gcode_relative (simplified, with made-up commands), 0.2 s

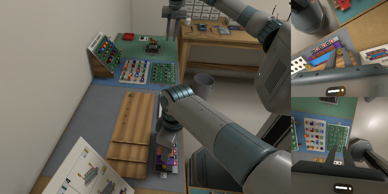R 557 -316 235, 1 1 -100, -100 -7 -1, 28. L 510 353 107, 0 0 -100, 26 96 0, 24. Base. Camera 539 695 669, 11 -74 -67, -98 -17 3

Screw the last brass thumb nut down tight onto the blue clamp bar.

T2 G91 G1 X0.3 Y-0.3 Z-0.3 A0.0 B0.0 C-22.3 S14.1
